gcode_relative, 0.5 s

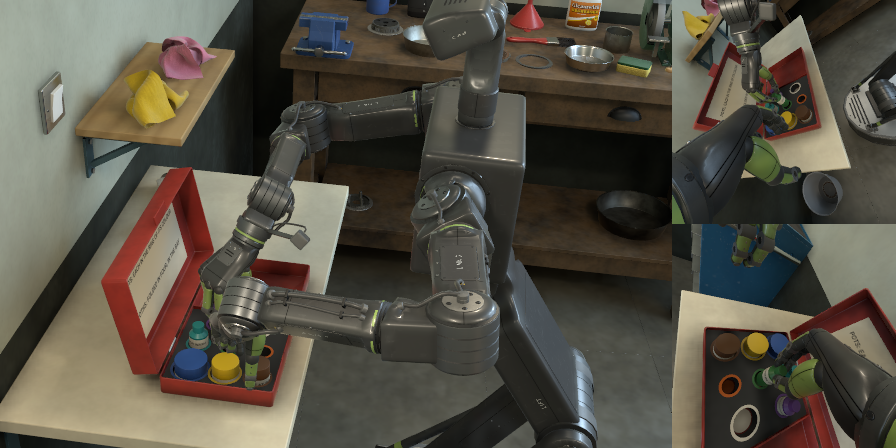R 405 213 942, 1 0 -100, 58 82 1, 9, tips 16 33 124, 24 57 126, 6 57 125, -10 43 56, -22 42 51. L 321 401 1003, 1 0 -100, -35 94 0, 63, tips 15 -8 125, 24 -85 126, 7 -86 126, -10 -40 66, -22 -39 60. Base. Camera 37 1476 1965, 12 -84 -53, -98 -17 5

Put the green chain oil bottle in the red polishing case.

T1 G91 G1 X-1.3 Y-0.6 Z-5.1 A0.9 B-2.2 C0.0 S0.0
T2 G91 G1 X0.0 Y0.0 Z0.0 A0.0 B0.0 C0.0 S62.8
